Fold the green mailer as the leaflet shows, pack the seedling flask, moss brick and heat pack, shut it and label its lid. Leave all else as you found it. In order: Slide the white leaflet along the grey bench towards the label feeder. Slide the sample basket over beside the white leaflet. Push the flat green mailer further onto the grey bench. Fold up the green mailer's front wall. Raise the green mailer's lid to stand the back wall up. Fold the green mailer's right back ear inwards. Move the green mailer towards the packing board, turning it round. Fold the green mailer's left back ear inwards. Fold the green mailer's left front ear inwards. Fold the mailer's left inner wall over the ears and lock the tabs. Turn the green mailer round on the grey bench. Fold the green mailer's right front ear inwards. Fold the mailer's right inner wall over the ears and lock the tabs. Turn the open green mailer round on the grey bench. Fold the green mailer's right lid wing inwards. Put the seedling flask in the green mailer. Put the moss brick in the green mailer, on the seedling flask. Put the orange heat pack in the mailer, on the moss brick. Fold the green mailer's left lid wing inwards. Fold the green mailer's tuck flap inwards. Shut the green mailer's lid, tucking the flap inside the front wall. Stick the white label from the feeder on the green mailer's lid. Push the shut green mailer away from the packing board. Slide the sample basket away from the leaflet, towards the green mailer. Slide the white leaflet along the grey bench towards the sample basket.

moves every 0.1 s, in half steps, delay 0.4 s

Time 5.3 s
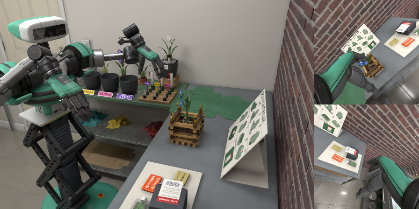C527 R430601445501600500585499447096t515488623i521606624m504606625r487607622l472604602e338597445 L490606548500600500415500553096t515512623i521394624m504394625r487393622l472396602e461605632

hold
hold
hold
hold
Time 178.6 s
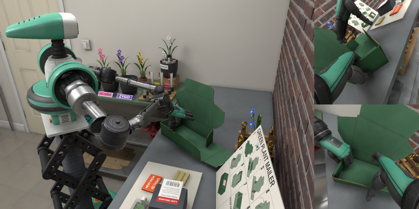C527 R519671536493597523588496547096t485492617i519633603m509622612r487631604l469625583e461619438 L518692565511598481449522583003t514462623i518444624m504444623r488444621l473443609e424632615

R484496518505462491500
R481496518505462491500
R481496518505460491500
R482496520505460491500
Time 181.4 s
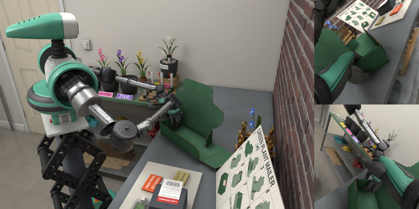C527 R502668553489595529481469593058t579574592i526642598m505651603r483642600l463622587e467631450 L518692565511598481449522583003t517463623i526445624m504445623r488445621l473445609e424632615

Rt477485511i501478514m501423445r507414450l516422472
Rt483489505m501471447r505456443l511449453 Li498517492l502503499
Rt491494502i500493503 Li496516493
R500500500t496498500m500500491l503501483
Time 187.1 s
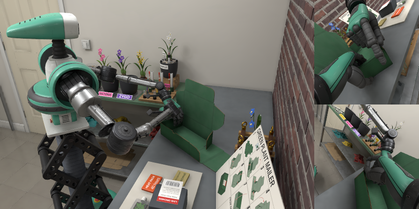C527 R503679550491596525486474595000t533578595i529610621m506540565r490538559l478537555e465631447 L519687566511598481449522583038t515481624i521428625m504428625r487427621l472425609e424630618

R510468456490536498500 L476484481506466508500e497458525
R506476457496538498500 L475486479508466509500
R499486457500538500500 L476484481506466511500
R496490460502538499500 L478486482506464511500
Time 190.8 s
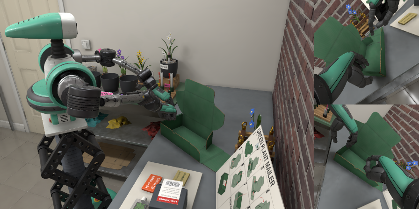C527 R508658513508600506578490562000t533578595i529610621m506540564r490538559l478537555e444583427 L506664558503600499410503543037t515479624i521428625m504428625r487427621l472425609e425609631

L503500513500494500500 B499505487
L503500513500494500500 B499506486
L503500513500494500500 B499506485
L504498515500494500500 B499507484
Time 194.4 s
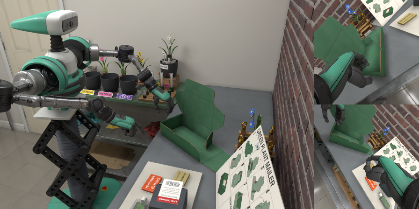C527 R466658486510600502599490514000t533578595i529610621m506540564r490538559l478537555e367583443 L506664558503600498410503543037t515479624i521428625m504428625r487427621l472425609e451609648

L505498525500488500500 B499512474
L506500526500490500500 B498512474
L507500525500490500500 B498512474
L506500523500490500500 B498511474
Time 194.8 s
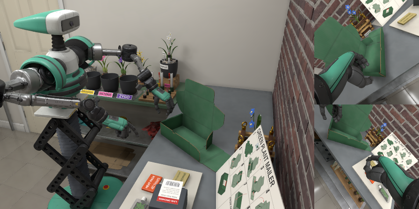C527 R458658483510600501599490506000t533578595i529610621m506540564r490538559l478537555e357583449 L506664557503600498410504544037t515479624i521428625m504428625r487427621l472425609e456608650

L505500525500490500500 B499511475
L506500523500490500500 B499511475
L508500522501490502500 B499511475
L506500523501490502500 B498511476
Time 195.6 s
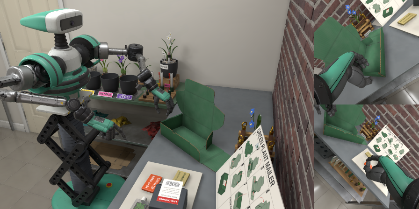C527 R445658481510600499599490491000t533578595i529610621m506540564r490538559l478537555e340583462 L506665557503600498410503543037t515479624i521428625m504428625r487427621l472425609e465608652

L505500519500492500500 B499510479
L505502519500492500500 B499509479
L505498519500492500500 B499509480
L505498519500492500500 B498508481
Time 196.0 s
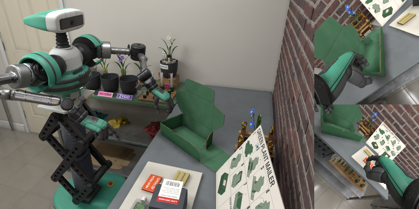C527 R439658481510599499598490486000t533578595i529610621m506540564r490538559l478537555e333583468 L506665557503600498410503544037t515479624i521428625m504428625r487427621l472425609e470608653

L505498519500492500500 B498508481
L504500517500494500500 B499508482
L503500516500494500500 B499508483
L505502516501494502500 B499507484
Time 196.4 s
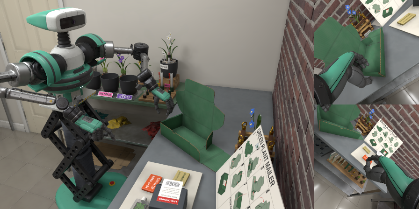C527 R433658481510600498597490479000t533578595i529610621m506540564r490538559l478537555e327583475 L506665557503600498410504543037t515479624i521428625m504428625r487427621l472425609e474608654

L504500515502494499500 B499507484
L503498513502494499500 B499507485
L503500513500494500500 B499506486
L503500513500494500500 B499506487
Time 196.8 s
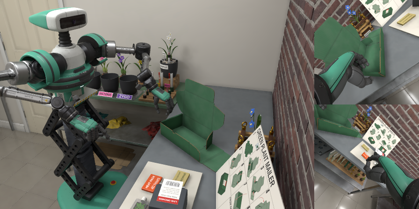C527 R428658481510600498596490474000t533578595i529610621m506540564r490538559l478537555e321583481 L506665557503600498410504544037t515479624i521428625m504428625r487427621l472425609e477608654

L502500512500494500500 B499505488
L503500510 B499505489
L503500510500496500500 B499504489
L502498509500496500500 B500505490
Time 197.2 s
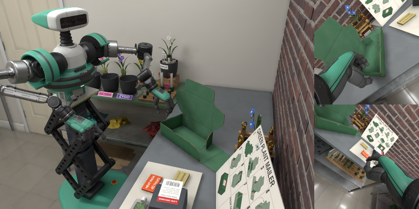C527 R425658482509600497595490471000t533578595i529610621m506540564r490538559l478537555e317583486 L506665557503600498410504544037t515479624i521428625m504428625r487427621l472425609e480608654

L504498507 B500504491
L504498507500498500500 B500504493
L502500506500498500500 B499503494
L499500506500498500500 B499502494
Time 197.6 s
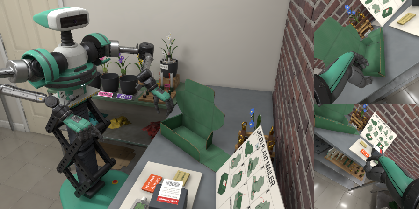C527 R422658482509600497594490468000t533578595i529610621m506540564r490538559l478537555e314583489 L506665557503600498410504544037t515479624i521428625m504428625r487427621l472425609e482608654

L499500506500498500500 B499502495
B500502496
hold
B500500498
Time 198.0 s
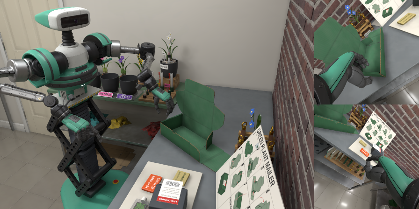C527 R420658483509600497593490465000t533578595i529610621m506540564r490538559l478537555e313583492 L506665557503600498410504544037t515479624i521428625m504428625r487427621l472425609e484608654

L501500502
hold
hold
L500498500500498500500
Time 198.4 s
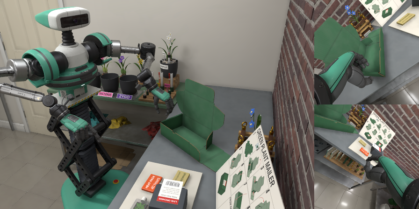C527 R419658483509600497593490464000t533578595i529610621m506540564r490538559l478537555e312583494 L506665557503600498410504544037t515479624i521428625m504428625r487427621l472425609e485608654

hold
hold
hold
hold
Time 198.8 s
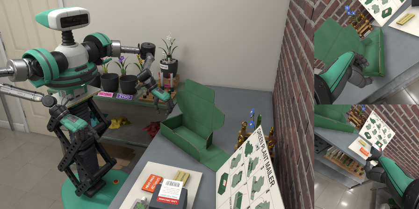C527 R418658483509600497593490464000t533578595i529610621m506540564r490538559l478537555e311583494 L506665557503600498410504544037t515479624i521428625m504428625r487427621l472425609e485608654

L501502489499486498500
L505506478500470497500
L504510471500462497500
L506510469500462497500
L504508471500462497500
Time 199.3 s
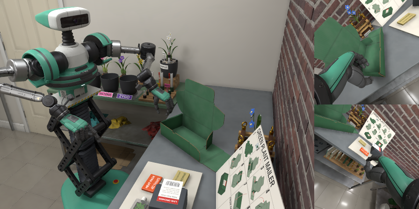C527 R418658483509600497593490464000t533578595i529610621m506540564r490538559l478537555e311583494 L506664557503600498410504544037t515479624i521428625m504428625r487427621l472425609e485608654

L506508472502462496500
L506508472502462496500e489506429
L506508469499462496500e486504432
L506508469499462496500
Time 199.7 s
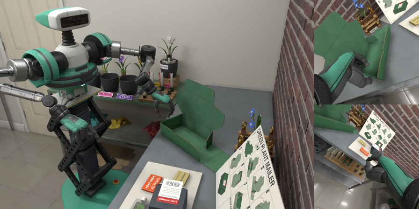C527 R418658483509600497593490464000t533578595i529610621m506540564r490538559l478537555e311583494 L507666552505600499403505522037t515479624i521428625m504428625r487427621l472425609e485610643

L507508471500464497500
L506508472502464496500
L506508472502462496500
L504508471499462496500
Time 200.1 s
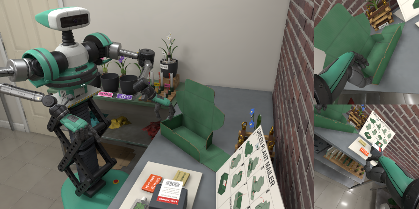C527 R418658483509600496593490464000t533578595i529610621m506540564r490538559l478537555e311583494 L508668546507600501400507495037t515479624i521428625m504428625r487427621l472425609e483612629

L506508472499464496500
L503504482500478497500
hold
hold
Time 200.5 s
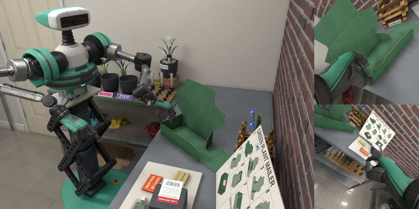C527 R418658483509600496593490464000t533578595i529610621m506540564r490538559l478537555e311583494 L510670540509600504405509469037t515479624i521428625m504428625r487427621l472425609e478614615

hold
hold
L507516505497500505500t500498500i500502500m500502500r500503500l500503500
L514534507493500511500t500496500i500504500m500504500r500505500l500505500
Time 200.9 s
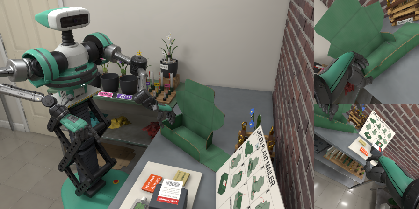C527 R418658482509600497593490464000t533578595i529610621m506540564r490538559l478537555e311583494 L510671536509599505412511454037t515479624i521428625m504428625r487427621l472425609e472615606

L516542510493500511500m500504500l501505500
L511538507495500507500t500496500i500504500m500504500r500505500l501505500
L504536505t500497500i500504500m500504500r500505500l500505500
L498534501t500497500i500504500m500504500r500505500l500505500
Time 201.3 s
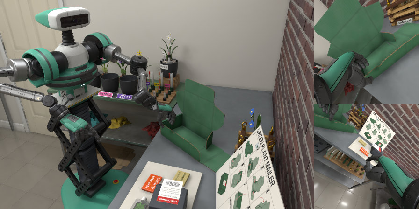C527 R418658483509600497593490464000t533578595i529610621m506540564r490538559l478537555e311583494 L511672537508600505412510454036t515479624i521428625m504428625r487427621l472425609e473616607

L500522500t500497500i500504500m500504500r500505500l500505500
L500508500t500496500i500504500m500504500r500505500l500505500
Li500504500m500504500r500505500l500505500
Lt499496500i500504500m500504500r500505500l500505500
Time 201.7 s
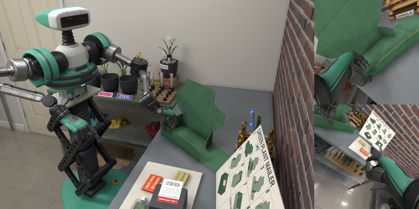C527 R418658483509600497593490464000t533578595i529610621m506540564r490538559l478537555e311583494 L513680538503600501411503454026t515474624i521433625m504433625r487434621l473432609e472619609

Lt499496500i500504500m500505500r500505500l500505500
Lt500496500i500504500m500505500r500505500l500505500
Lt500496500i500505500m500505500r500505500l500505500
Lt500496500i500505500m500505500r500504500
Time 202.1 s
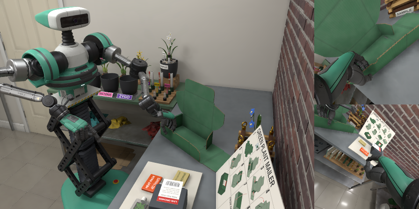C527 R418658483509600497593490464000t533578595i529610621m506540564r490538559l478537555e311583494 L513683538503600501411503454017t516470624i521438625m504438625r487440621l472439609e472621608

Lt500496500i500505500m500505500
Lt500496500i500505500
Lt500495500i500501500
Lt501492497i500505498m500502499r500504500l500504500
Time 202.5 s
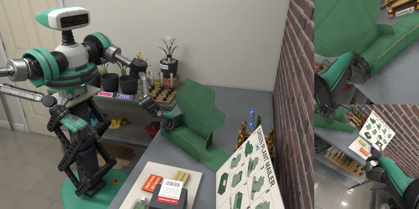C527 R418658483509600497593490464000t533578595i529610621m506540564r490538559l478537555e311583494 L513683538503600501411503454007t515466624i521443625m504444625r487446622l472445609e472621608

Lt503476489i499513493m501506496
Lt505463479i498522489m501510494
Lt506461477i498523488m501511494r502506497
Ri494510496m500500509r500497505l501498505 Lt505462477i498524488m501511494r502507497
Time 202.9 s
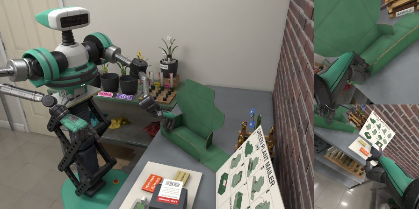C527 R418658483509600497593490464000t533578595i529610621m506540564r490538559l478537555e311583494 L513683538503600501411503454001t515463625i521447626m504448625r487449622l472447609e472621608

Ri496517491m500501510
Ri497517491m500501510r500497505l501498505
Ri501513491m500503511r500498504l501498504 Lm500512494
Ri501511491m500504511
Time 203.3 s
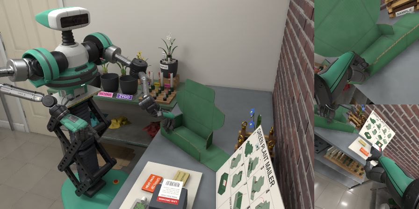C527 R418658483509600497593490464000t533578595i529610621m506540564r490538559l478537555e311583494 L513683538503600501411503454000t516460623i521447625m504449625r487451622l472451609e472621608

Ri501508493m500505511
Ri501509491m499506511
Ri501508491m499507510
Rm500508510
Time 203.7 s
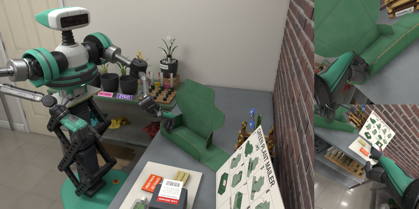C527 R418658483509600497593490464000t533578595i525629611m506541577r491534565l479534561e311583494 L513683538503600501411504454000t516460623i520448625m505449625r487452622l472451609e472621608

Rm501509510
Rm501510509
Rm500511509
Rm499512508
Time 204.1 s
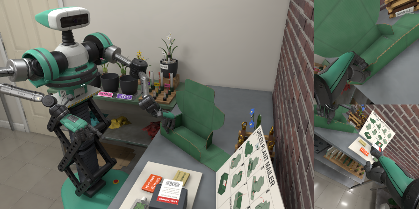C527 R418658483509600497593490464001t533578595i526640601m504548592r491533567l480533562e311583494 L513683538503600501411504454000t516460623i520448625m505450625r487452622l472451609e472621608

R501500502m499513507 L499500506501502502500e507492505
R510506512500494503500m499514506 L502496534501514502500
R521510522500488503500m500514505 L506494567500526500500
R528512528501486504500m500515504 L509494593498536501500
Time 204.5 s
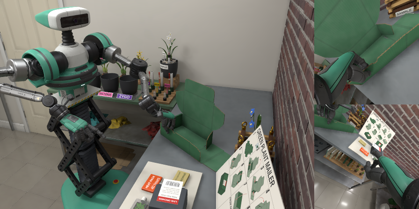C527 R418658483509600497593490464009t533578595i527643597m506560604r491533567l480533562e311583494 L513683538503600501411504454000t516460623i520448625m505450625r487452622l472451609e472621608

R530512530499486506500m500516503 L507498600498540501500
R528514531499486506500m500516502 L506498596501540502500
R526516528500486503500m500517500 L507500585501540502500e517478618
R526516525500486503500m500517499 L509498565501542502500
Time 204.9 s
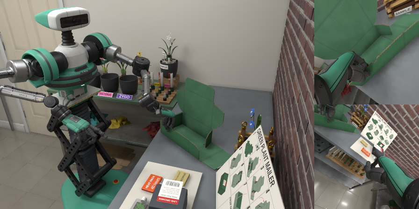C527 R419659484508600497594491467016t533578595i527643597m505575612r491533567l480533562e313586492 L513682542503600502409504460000t516460623i520447625m505450625r488453622l472451609e477620618

R527516527501486504500m500517498 L512498552500542500500
R528514528501484504500m500513498 L514500543500542500500t503463478i498525486m500510494
R528514528498484504500m500510499 L517500543501540502500
R526514528498486504500m500507500 L516500541501540502500
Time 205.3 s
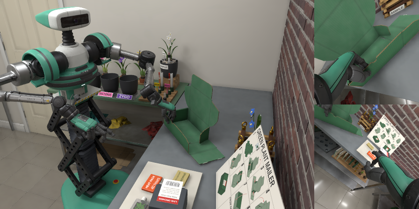C527 R426662491505600498597495477028t533578595i527643597m505598616r491533567l480533562e317597489 L515682563504600500401504490000t516460623i520447626m505450625r488454621l472451609e484617644

R526514528501486504500m500506500 L516498541498542501500i497525487m497511493r500502499
R526514528501486504500m500506500 L516500539498542501500
R528516528499486506500m500506500 L517500533500542500500
R528514528498486504500m500506500 L519500520500540500500m499510494
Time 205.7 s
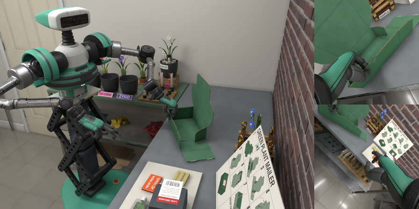C527 R431665496502600498599498488037t533578595i527643597m504617614r491533567l480533562e322609487 L517682573504600500402504519000t518460623i522447626m508451625r488456620l472451609e483614660

R527514527501486504500m500506499 L522500511500540500500e495482519
R526514528501486504500m500506499 L522500505498542501500t502463478i497526486m501509495
R527516527501486504500m500506499 L523498502500542500500m502507497
R527514530500484503500m500506499 L523498499500542500500
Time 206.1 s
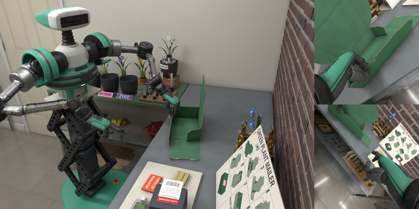C527 R436668502499600498600501498041t533578595i527643597m504625615r491533567l480533562e329619486 L521682580503600498411504546000t518460623i521446626m505451624r488456620l472451609e480611673

R527514530500484503500m500506498 L520500496500542500500t501463478m500509495
R527514530499486506500m500506497 L520500489500542500500
R527516527499486506500m500506497 L517498483500540500500
R527516527501486504500m500506497 L515498477500542500500
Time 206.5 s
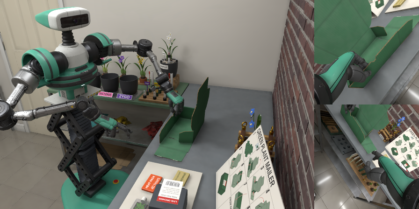C527 R442671508496600499600504508045t533578595i527643597m504633613r491533567l479533562e337626487 L525682582502600497428504570000t518460623i522446626m505451624r488456620l472451609e479608676

R527514527500486503500m500505497 L514500476500542500500
R526514528500486503500m500505497 L512504477502538499500
R524512527500486503500m500505497 L510508481500530500500
R515510519m500504497 L505506488500520500500
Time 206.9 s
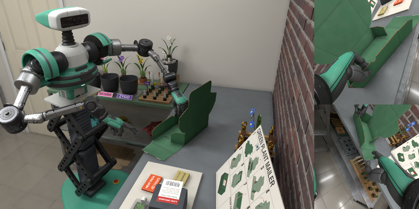C527 R447675513493600498598508519049t533578595i527643597m504641610r491533567l479533562e346632488 L529682580501600497451503587000t518460623i522446626m506451625r488456620l472451609e480607673

Rm500505496
R501500502500500500500
Lt499463478m499509494r501500500
R500498500
